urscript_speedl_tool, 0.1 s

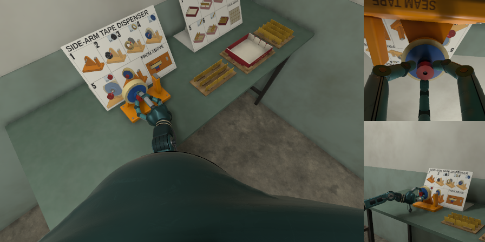R -165 595 432, -65 0 76, -68 -44 -59, 37, tips 0 -27 152, 23 13 152, -23 13 152. Base. Camera 706, 0 88 48, 100 0 0

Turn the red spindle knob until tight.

speedl(in_tool([0.003, 0.010, 0.006, 0.00, -0.01, -0.34]), a=5)
rq_move(204)
set_thumb([0.000, 0.018, 0.000])
set_index([-0.014, -0.008, 0.000])
set_middle([0.014, -0.008, 0.000])
set_base([0.000, 0.000, 0.00])
